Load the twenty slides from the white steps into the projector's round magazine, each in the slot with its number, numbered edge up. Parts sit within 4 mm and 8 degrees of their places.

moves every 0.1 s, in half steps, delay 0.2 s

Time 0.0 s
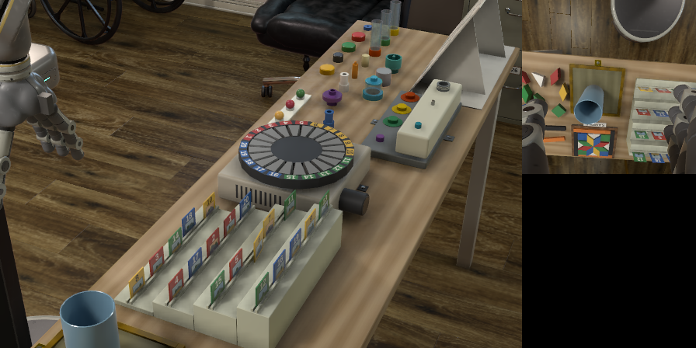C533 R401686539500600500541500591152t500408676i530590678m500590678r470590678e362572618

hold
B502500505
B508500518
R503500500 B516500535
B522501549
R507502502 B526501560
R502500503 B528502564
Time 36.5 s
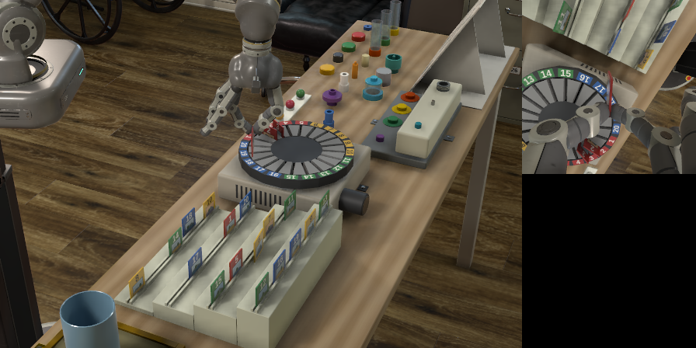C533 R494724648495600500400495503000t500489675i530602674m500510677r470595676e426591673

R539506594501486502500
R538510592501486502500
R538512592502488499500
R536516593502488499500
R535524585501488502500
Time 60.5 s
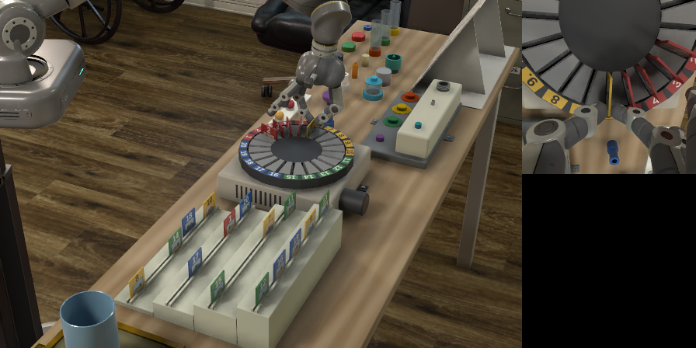C533 R529745694492600504410491543002t500486675i530603673m500512678r470594676e448630690

Rt500499500i500513491r500516492
R500496500t500498500i500513491r500517490
R500492500i500512491r500516489
R502486499i500510492m500501500r500514490
R501478497i500508493r500511492
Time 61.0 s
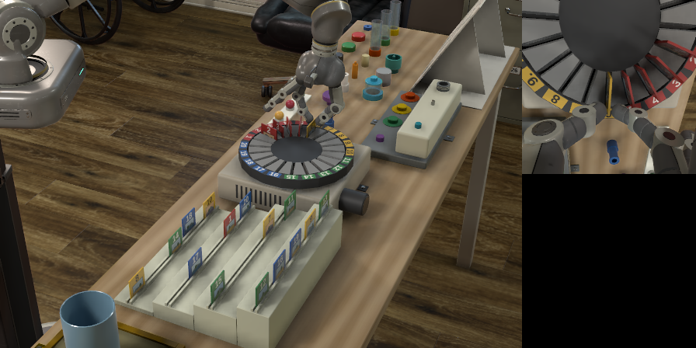C533 R529745694492600504410491543005t500485675i530613666m500513678r470608669e448630690

R495474483t500498500m500503500r500507495
R486472458
R478476431499500498500i500503497r500501499e490456478
R474482411e489452470
R472488401499500498500
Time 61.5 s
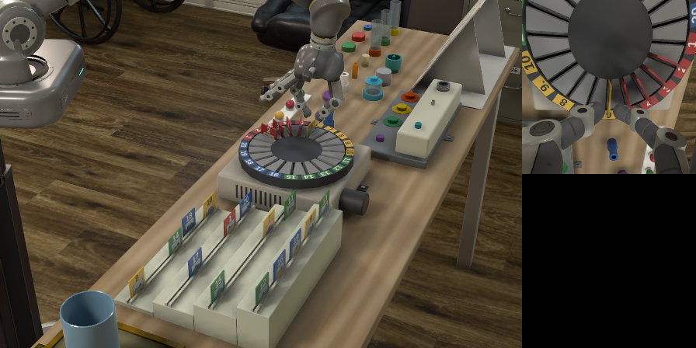C533 R528738688492600504410491543011t500482675i530622660m500516678r470624657e446625688

R471492399r500502498
R469494400497500499500r500503497
R469496400497500497500
R471498399498500496500i500504496
R471500399499500498500
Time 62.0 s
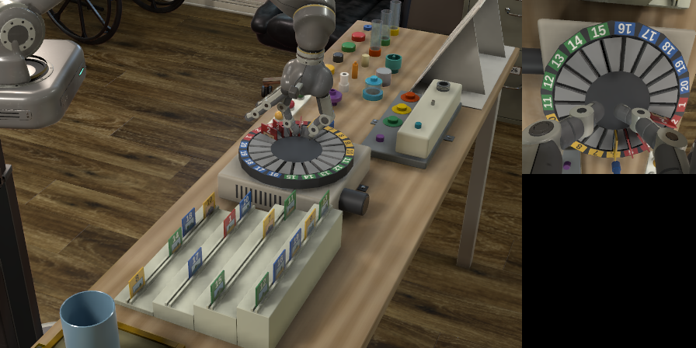C533 R520736660494600503410494543011t500482675i530622659m500516678r470622659e444613680

R471502399497500499500
R469504400497500497500
R469504400
R471504399498500496500
R472508401
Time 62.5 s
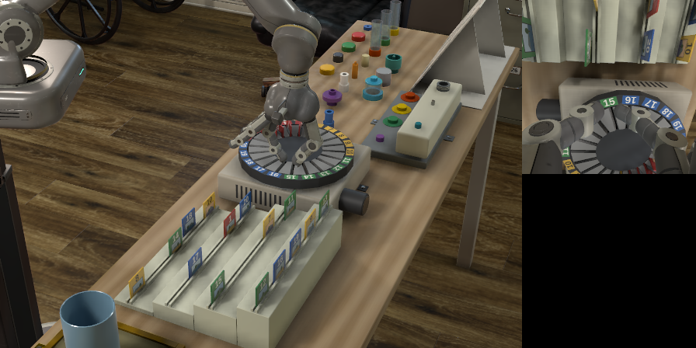C533 R512736635497600502410497543011t500482675i530622659m500516678r470622659e444608670

R471512404497502499500
R474514415497502499500
R481516432499500498500
R485518452
R493516475497500499500
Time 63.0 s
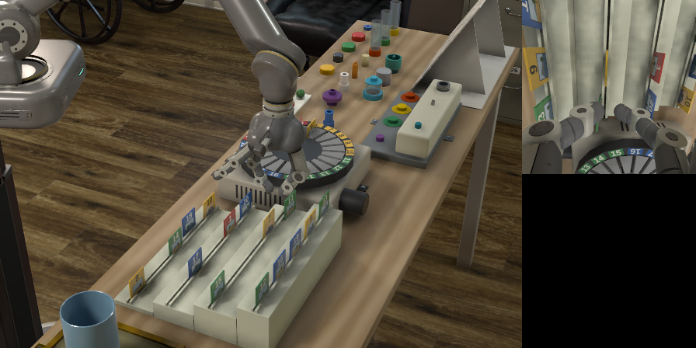C533 R504739606499600501410499543011t500482675i530622659m500516678r470622659e447607657

R498512490
hold
hold
hold
R501508502e501500493
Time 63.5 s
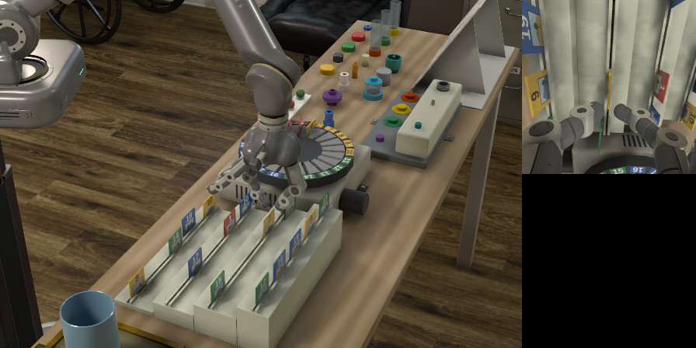C533 R503743601500600500410500543011t500482675i530622659m500516678r470622659e449609653

R501518502500502500500
R500522500
R500520500t500503500i500503498m500497500r500502498
R500514500t500504500m500496500
R500506500m500496500
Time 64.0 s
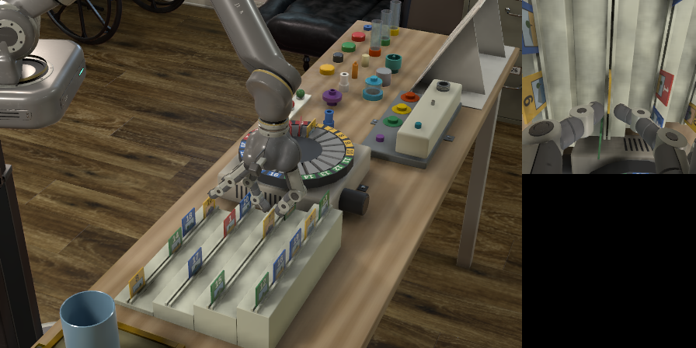C533 R503746601500600500410500544011t500482675i530622659m500516678r470622659e450610652

Rt500504500m500496500r500503497
Rt500504500m500496500
Rt500504500m500496500
Rt500499500m500499500
R500498500t500503498i500498502m500494497r500503497
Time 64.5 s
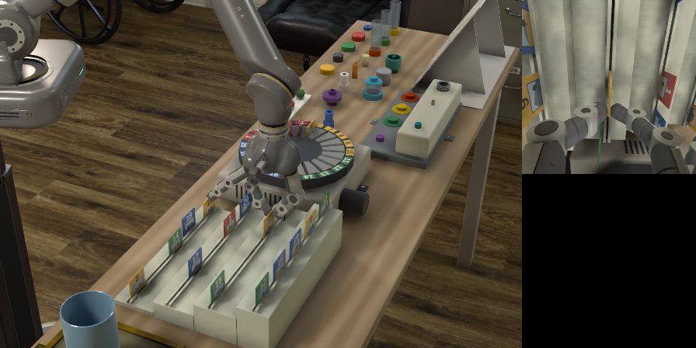C533 R503748601500600500410500544001t500487676i530624657m500511678r470621660e451612652

R500486500t500507497i500493506m500487494r500499501
R502470504t500511495i500493506m500483492r500495504
R506448515500502500500i500492506m500485493r500493506
R510430528501504502500i500492506m500485493r500492506
R519432553501506502500i500492506r500493505
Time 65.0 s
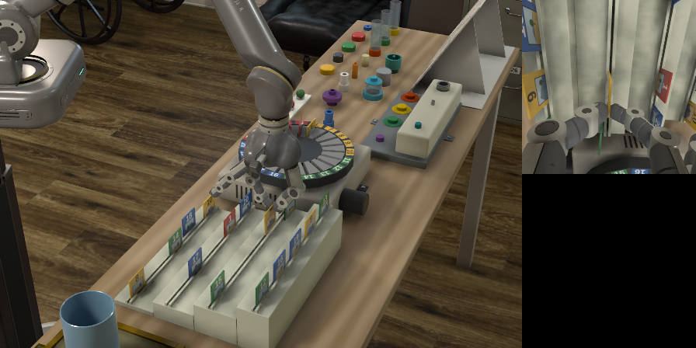C533 R503744601500600500410500544000t500488675i530619661m500509677r470618663e449610653

R528446573501510502500i500492505
R533462586502510504500i500492505r500499501
R535472590502508504500i500492505
R536482591503508503500i500492505r500501499
R536490591503510501500i500492504
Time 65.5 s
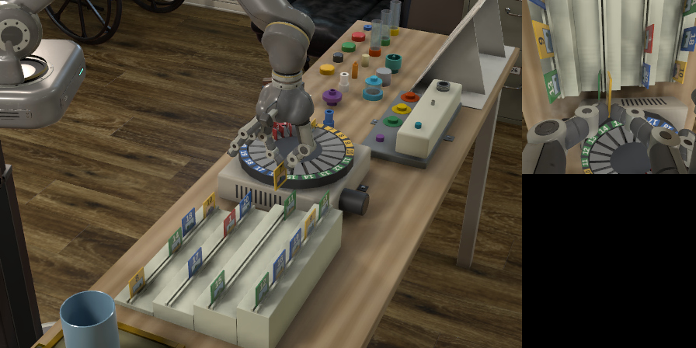C533 R510728620498600501414498551000t500488675i530607670m500509677r470607671e443603663

R536496593501510502500
R537500593502508504500i500496502r500497502
R537504593503508503500i500496501r500496502
R537508593503510501500
R535510594503510501500
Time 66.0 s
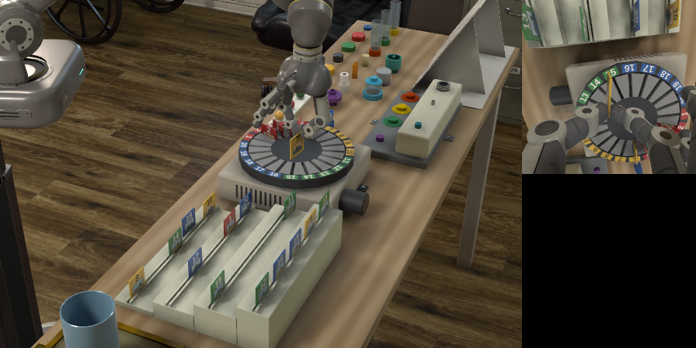C533 R519726644496600502418496557000t500488675i530598675m500509677r470607671e442607673

R535512594503508501500r500496502
R536516591503508501500
R535520590503508501500r500496502
R532522584503508501500
R529524577501508502500r500497501
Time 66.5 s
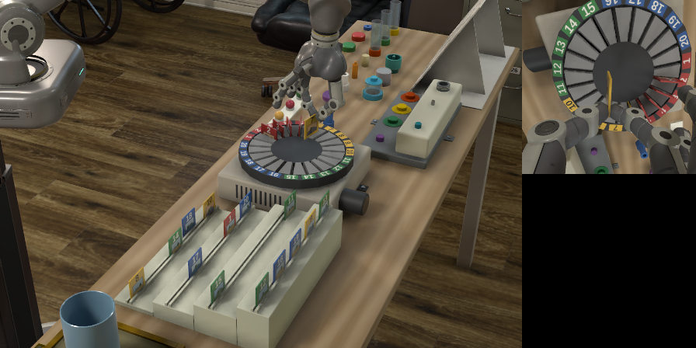C533 R530729672494600504424493565000t500488675i530594676m500509677r470600674e445616682

R522528560
R516528541502502499500r500497501
R508522518
R502516504
R499510498
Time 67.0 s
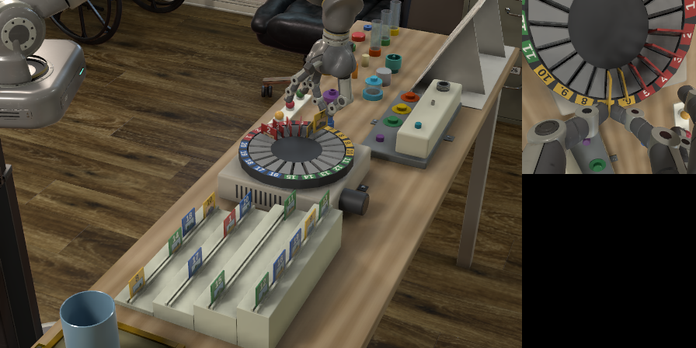C533 R536736689493600505428492569000t500488675i530594676m500509677r470596676e449629686

hold
R500500500
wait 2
R500502500499500498500
R500506500497500499500
R500508500
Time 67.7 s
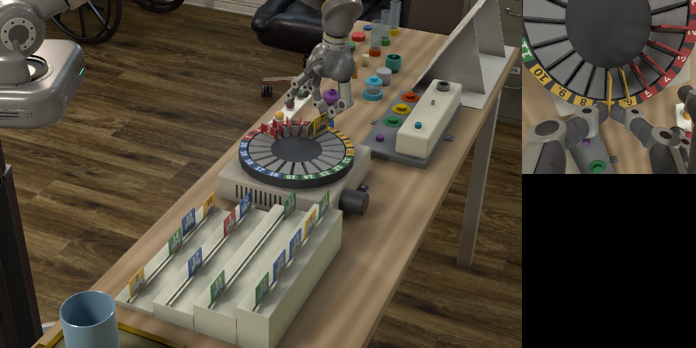C533 R536738689494600506428492569000t500488675i530594676m500509677r470596676e450630686

R500510500
R499510498
R499510498
R500512500
R500512500
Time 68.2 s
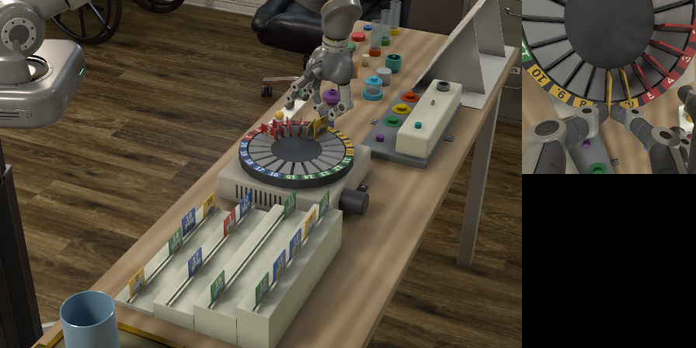C533 R536741689494600505428493569000t500488675i530594676m500509677r470596676e450631687

R499512498
R499510498
R500510500
R500510500
R500506500
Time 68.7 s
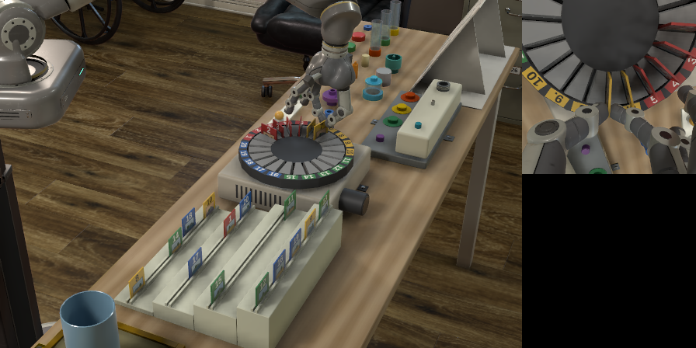C533 R536744689494600505428493569000t500488675i530594676m500509677r470596676e451633687

hold
hold
Rt500507497m500488495r500499500
Rt500502499m500496498
Rt500499500m500501500r500501500
Rt500498500m500502500r500501500
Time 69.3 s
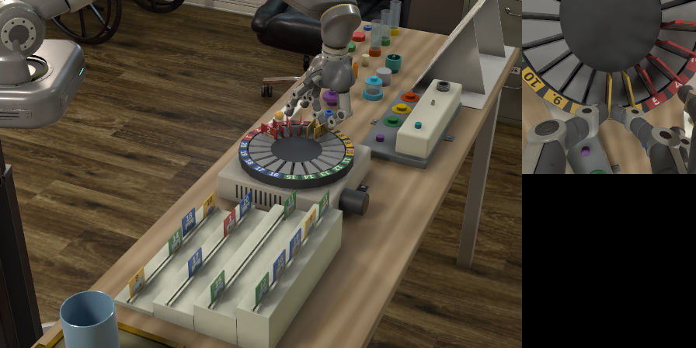C533 R536745689494600505428493569000t500488675i530594676m500509677r470595676e451634687

Rt500498500m500502500
hold
Rt500499500i500504498m500501500r500503498
R500496500i500511495m500501500r500511494
R500490500t500499500i500519490m500502500r500517490
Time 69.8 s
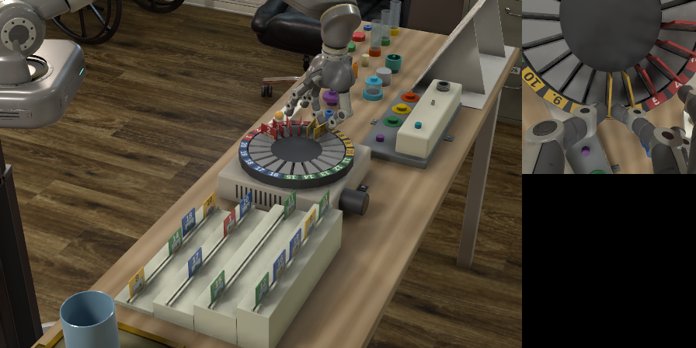C533 R536745689494600505428493569003t500486675i530594676m500512678r470596676e451634687

R499480498t500498500i500517490r500516490
R498476495t500496501i500515490m500504501r500515490
R483478477i500512491r500511492
R464484457i500509493m500502500r500509493e482452493
R449488437500496500500i500506495m500501500
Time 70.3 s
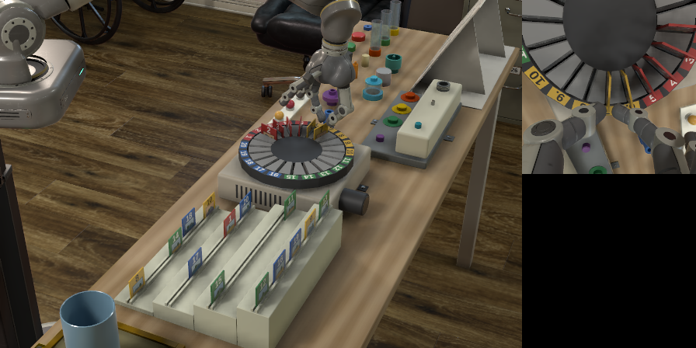C533 R536742689494600505428493569006t500484675i530612666m500514678r470613666e450632687

R437492425499494498500r500504497
R432498420499494498500
R432502420498494501500
R432504420498494501500
R433504418498494501500
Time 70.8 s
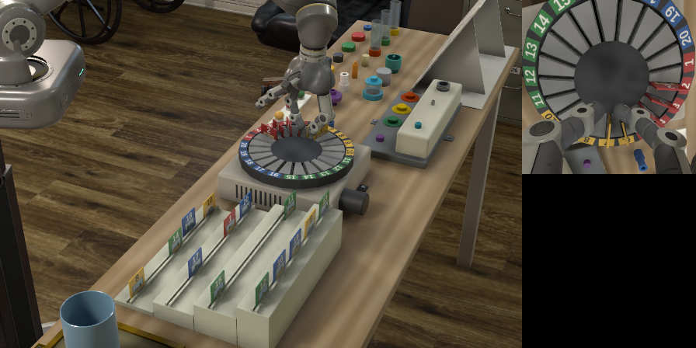C533 R523739674496600504426494567011t500482676i530624658m500516678r470625657e443617685

R432504419498492501500
R432506420499492498500
R434508420499494498500
R434508420498494501500
R434508420498494501500
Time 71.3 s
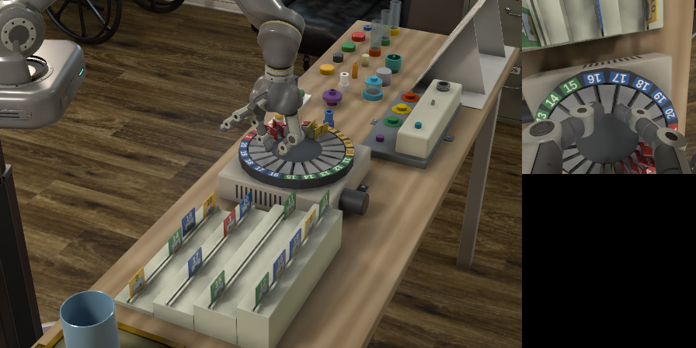C533 R503741649497600503421495561011t500482676i530624657m500516678r470625657e439606679

R432508420497494499500
R432510420497494499500
R432510420498494501500
R434512420500494500500e503484442
R434512420499494498500e503484437
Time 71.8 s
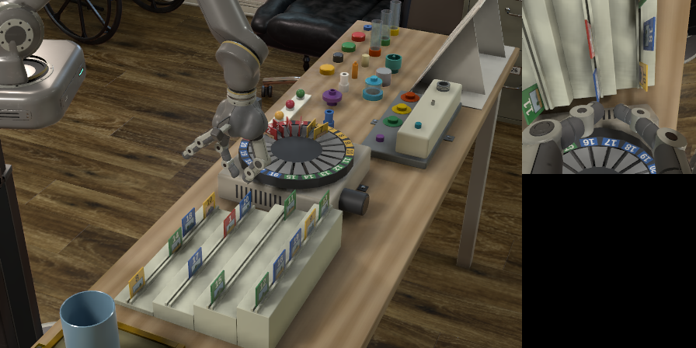C533 R484743626498600502417497556011t500482676i530624657m500516678r470625657e437599668

R432512420497494499500e502488440
R433512422498494501500e501494438
R432514420498494501500e502498436
R434514420499494498500e501498432
R434514420499494498500e501500428
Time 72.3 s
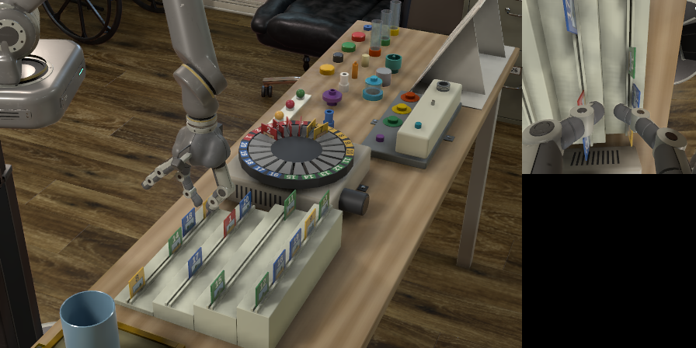C533 R465747604498600501414498550011t500482676i530624657m500516678r470625657e438595650

R433516422497494499500e498504425
R437518425497494499500
R438520429500494500500
R447520438500496500500
R462518453
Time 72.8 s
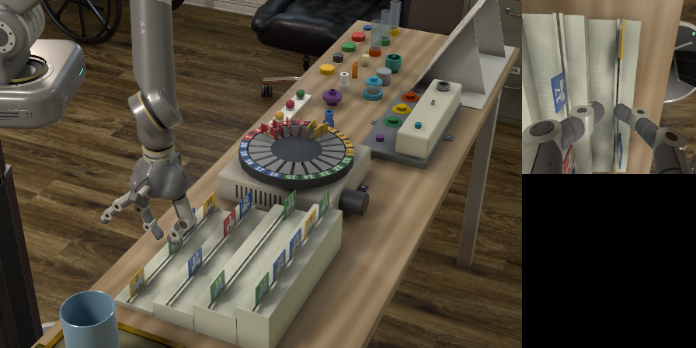C533 R447751582500600500411500545011t500482676i530624657m500516678r470625657e437596629

R477516473
R488514488
R496508495
hold
hold
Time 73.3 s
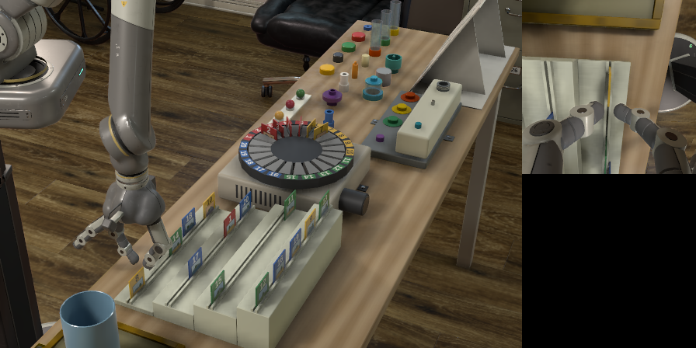C533 R437756571500600500410500543011t500482676i530624657m500516678r470625657e437599616

hold
R500510500
R503518501
R502520499
R500520500t500504500m500496500
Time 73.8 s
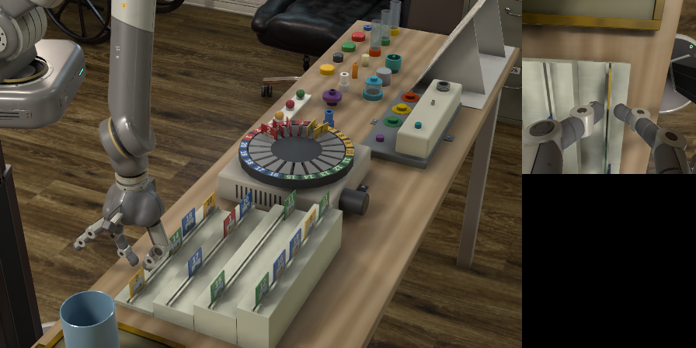C533 R437757571500600500410500544011t500482676i530624657m500516678r470625657e437600615

R498514501t500505500m500495500
R500506500t500505500m500495500
Rt500505500m500495500
Rt500505500m500495500
Rt500502499m500497499
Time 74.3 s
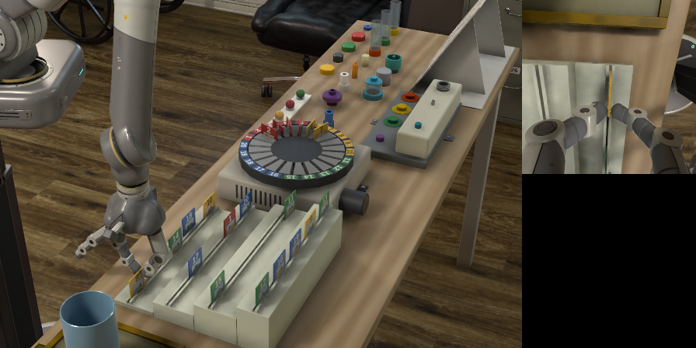C533 R438762571500600500410500544003t500485676i530624657m500512678r470625657e438603612

Rt500505497i500497503m500491495r500498502
R500498500t500509495i500493506m500485492r500493506
R501486502t500511495m500483492r500491508
R504472505i500492506r500491507
R521460523500502500500i500492506r500492506
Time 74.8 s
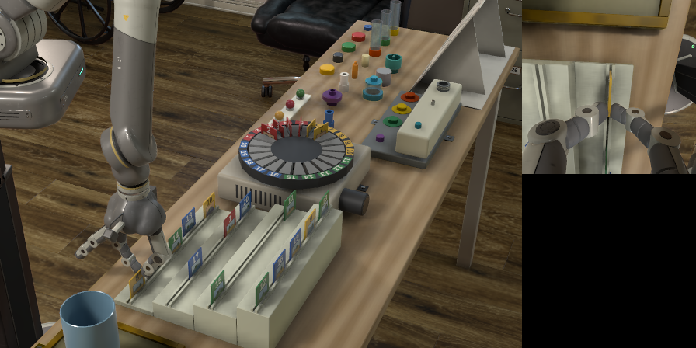C533 R438761571500600500410500544000t500488675i530622660m500510677r470623659e438603613

R539456544500504500500i500492506r500493505
R555458561501508502500i500492505r500497502
R565462570501512502500i500492505
R569468572501512502500i500492505r500501499
R569472572501512502500i500492505
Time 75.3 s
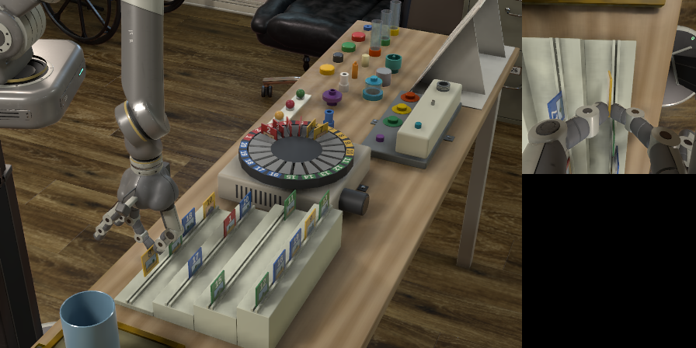C533 R446751580500600501412500547000t500489675i530610669m500509677r470607671e437596628

R570476574501512502500
R570478576503514501500
R570478574503514501500
R570480574503512501500
R570482576503512501500
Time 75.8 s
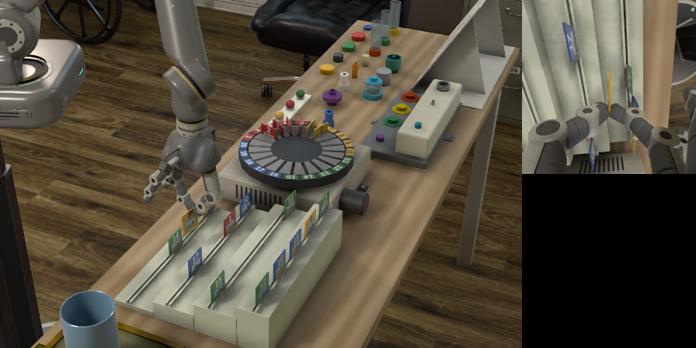C533 R465743600499600501418498558000t500489675i530600675m500509677r470603673e437595651

R571482576501514502500
R571484576500514500500
R571484576502512499500
R572484573503512501500
R572486573503512501500
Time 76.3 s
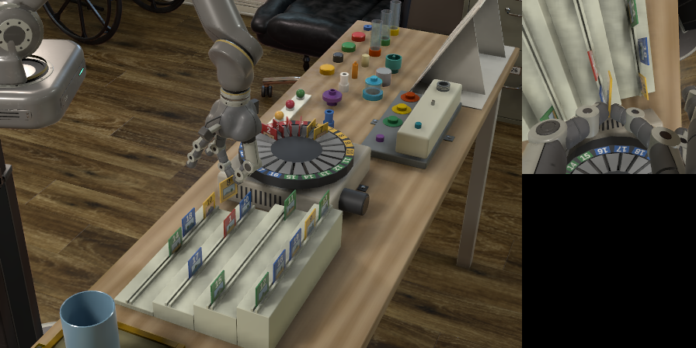C533 R485738622497600502426497568000t500489675i530599675m500509677r470603674e436597667

R572488575502514499500
R571488576502514499500
R571490578503512501500
R570492576503512501500
R570492576503512501500
